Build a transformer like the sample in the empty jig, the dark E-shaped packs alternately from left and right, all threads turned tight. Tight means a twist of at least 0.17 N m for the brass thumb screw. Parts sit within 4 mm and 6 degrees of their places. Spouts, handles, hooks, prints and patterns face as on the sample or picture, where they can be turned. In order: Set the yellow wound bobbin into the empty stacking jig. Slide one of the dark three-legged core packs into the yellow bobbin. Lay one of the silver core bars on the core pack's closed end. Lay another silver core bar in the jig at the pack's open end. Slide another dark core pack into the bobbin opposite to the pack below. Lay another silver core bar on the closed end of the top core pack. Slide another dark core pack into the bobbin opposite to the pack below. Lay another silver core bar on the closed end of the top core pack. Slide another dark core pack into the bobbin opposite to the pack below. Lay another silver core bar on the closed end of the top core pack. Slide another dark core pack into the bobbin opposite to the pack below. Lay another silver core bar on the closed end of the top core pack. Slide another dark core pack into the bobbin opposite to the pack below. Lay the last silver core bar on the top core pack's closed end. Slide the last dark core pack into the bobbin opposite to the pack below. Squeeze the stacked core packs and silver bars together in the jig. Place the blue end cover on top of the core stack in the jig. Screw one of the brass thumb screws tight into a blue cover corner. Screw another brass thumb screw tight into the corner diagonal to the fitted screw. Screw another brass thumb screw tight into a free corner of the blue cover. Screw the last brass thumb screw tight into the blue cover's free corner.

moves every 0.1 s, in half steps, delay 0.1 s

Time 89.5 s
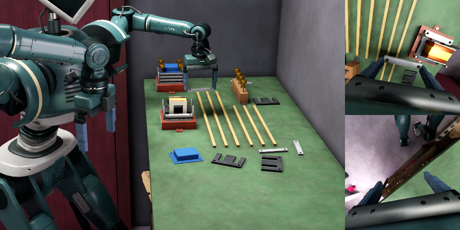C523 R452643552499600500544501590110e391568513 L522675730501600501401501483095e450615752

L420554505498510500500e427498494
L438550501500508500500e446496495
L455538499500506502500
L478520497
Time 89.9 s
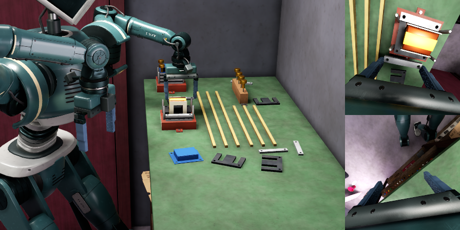C523 R452643552499600500544500590110e391568513 L505686731501600501400501491095e435614751

L491508496
L499498496
L500498498
hold
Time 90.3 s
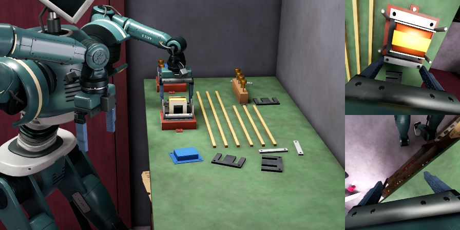C523 R453643552499600500544500590110e392568513 L502688730500600500400500492095e433614751

hold
L501502494
L501504488
L502504482
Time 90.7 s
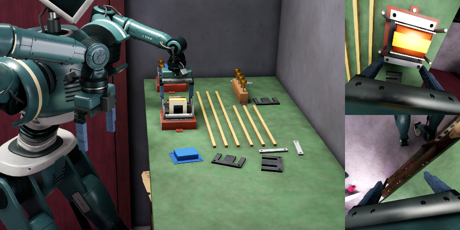C523 R452643552499600500544500590110e392568513 L502689729500600500400500492095e433614751

L502502482
L501502486
L500502492
hold
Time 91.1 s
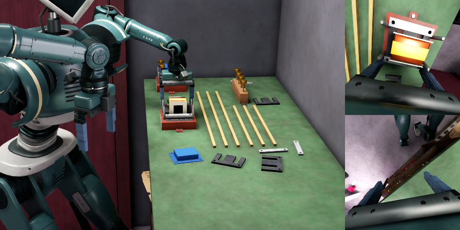C523 R453643552499600500544500590110e392568513 L503689726500600500400500492095e435614751

hold
hold
L500502500500500500511
hold
hold
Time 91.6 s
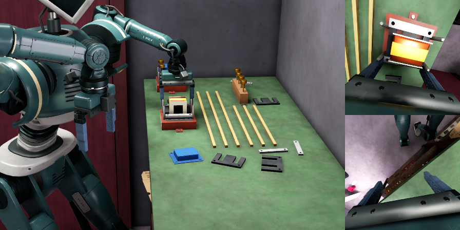C523 R452643552499600500544500590110e392568513 L503689726500600500400500492102e435614751

hold
L500492502
L501480504
L500462508
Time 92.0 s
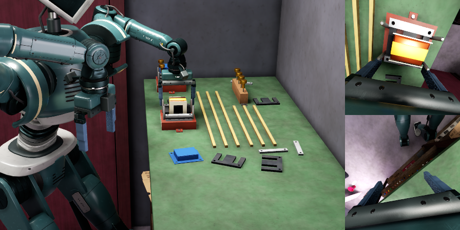C523 R453643552499600500544500590110e392568513 L503688726500600500400500492106e435614751

L499448514e484500496
L501446504500502500500e490504498
L510456486500504500500
L518472461502506500500
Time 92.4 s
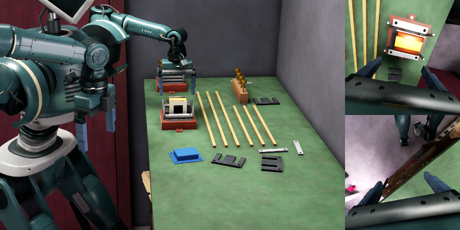C523 R452643552499600500544501590110e392568513 L503678727500600500400500493106e432614751

L526488436502508500500
L532498419500510500500
L535500410500512500500
L536502404500514500500
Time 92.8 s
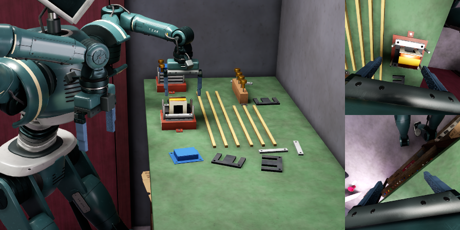C523 R453643552499600500544500590110e391568513 L509675713500600501400500499106e443614752

L539500401498514500500
L539500402498512500500
L538500404500512500500
L538500404500512500500
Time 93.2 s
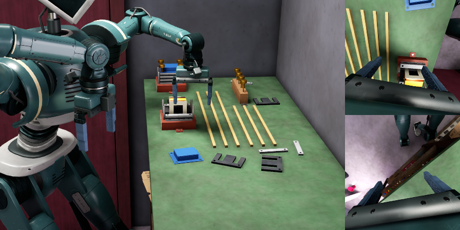C523 R453643552499600500544501590110e391568513 L517675693500600501400500509106e465616750

L539500402498514500500
L539500402500514500500
L539502402500512500500
L539500402500512500500
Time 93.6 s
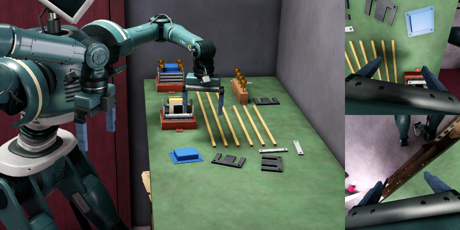C523 R452643552499600500544501590110e391568513 L525675672500600501402500519106e488620740

L539500402498512500500e580510427
L538506404498514500500e574504419
L538520404500514500500
L536538406500512500500
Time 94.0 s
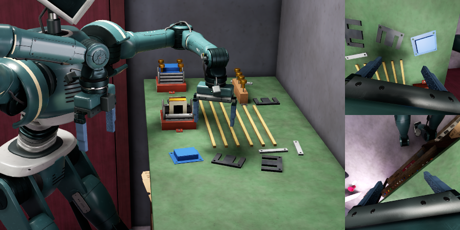C523 R452643552499600500544501590110e391568513 L534676652500600501404500528106e506623724

L534556412499510498500
L529566427499510498500
L522568444498508500500
L515560467
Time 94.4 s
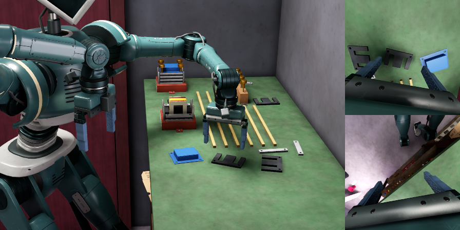C523 R453643552499600500544501590110e391568513 L540688634500600501406500535106e516628706

L505548487500502500500
L500530498
hold
L500502500
